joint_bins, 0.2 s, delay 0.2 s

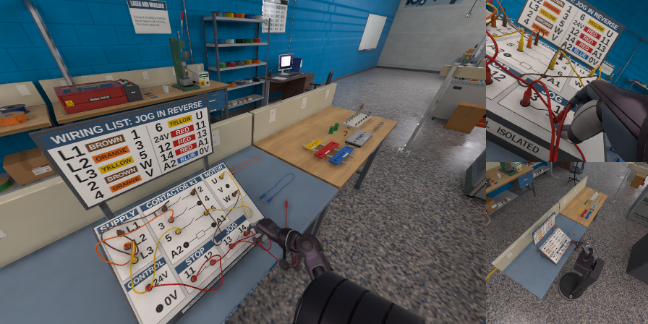R joints -24 12 41 112 80 -50 -45, 363 -342 91, 54 24 -80, 83 -4 55, 10, tips 13 25 104, 13 59 105, 5 37 61, -8 34 55, -18 33 49. Torso joints 782. Base. Head -43 35. Camera 113 -63 670, 60 -56 -58, -69 -73 0

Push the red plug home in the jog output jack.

130 129 127 129 126 128 131 9 128 124 130 128 132 130 128 128 127 128 128 127 128 128 127 128 128 128 128 128 128
